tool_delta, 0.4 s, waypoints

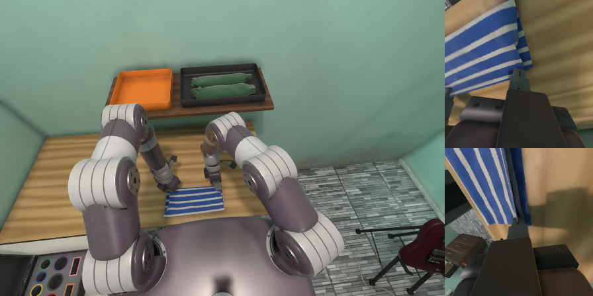R -20 859 354, 13 92 -36, -9 37 93, 2. L -229 846 338, 1 100 -1, -90 1 45, 1. Base. Head -6 56. Camera 1643, 0 83 56, 100 0 0

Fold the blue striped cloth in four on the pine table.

R499500500500500500502 L500503502499500470499 B500500500 E501500
